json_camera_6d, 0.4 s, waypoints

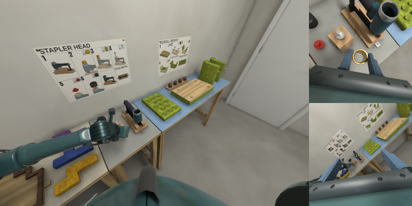R 346 10 107, -41 -33 85, 87 14 47, 110. L -169 149 564, 9 24 97, 99 11 -12, 39. Base. Head -3 40. Camera 591, 0 -77 -64
{"right": {"position": [0.346, 0.010, 0.107], "rotation": [0.277, -0.934, -0.225, 0.869, 0.143, 0.474], "gripper": 0.110}, "left": {"position": [-0.169, 0.149, 0.564], "rotation": [0.135, -0.965, 0.225, 0.987, 0.111, -0.118], "gripper": 0.039}, "base": [0.000, 0.000, 0.000], "head": [-0.052, 0.698]}

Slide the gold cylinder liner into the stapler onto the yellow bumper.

{"right": {"position": [0.346, 0.010, 0.107], "rotation": [0.277, -0.934, -0.225, 0.869, 0.143, 0.474], "gripper": 0.110}, "left": {"position": [-0.124, 0.038, 0.541], "rotation": [0.176, -0.961, 0.213, 0.976, 0.142, -0.166], "gripper": 0.028}, "base": [0.000, 0.000, 0.000], "head": [-0.052, 0.698]}
